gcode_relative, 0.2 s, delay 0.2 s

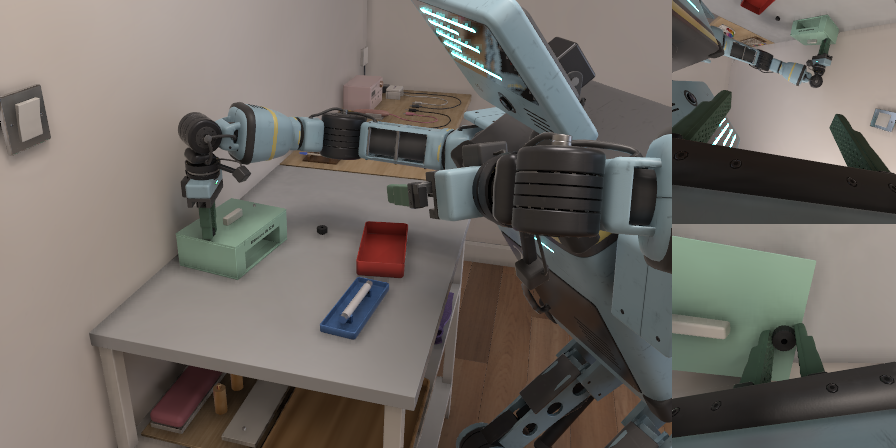R 613 -457 95, 0 0 -100, 36 93 0, 24. L 408 172 406, 0 -94 -34, 100 0 -1, 110. Base. Camera 730 785 683, -27 -86 -43, -95 30 0

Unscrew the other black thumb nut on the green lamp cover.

T1 G91 G1 X-0.3 Y-0.4 Z0.1 A0.0 B-0.2 C0.2 S0.0
